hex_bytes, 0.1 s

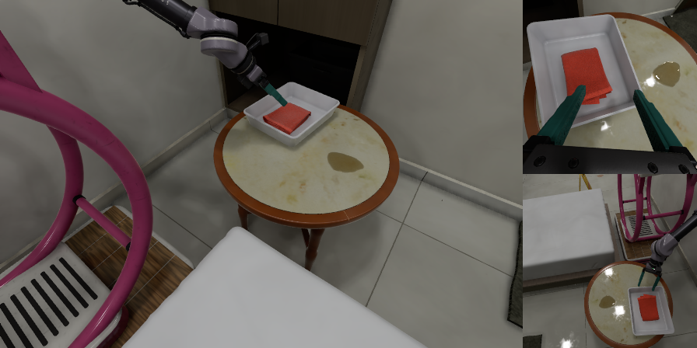R 37 444 731, 59 78 21, 44 -9 -89, 73. Camera 1065, -1 73 68, 100 2 0

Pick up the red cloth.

82176F8D18947CF78A166
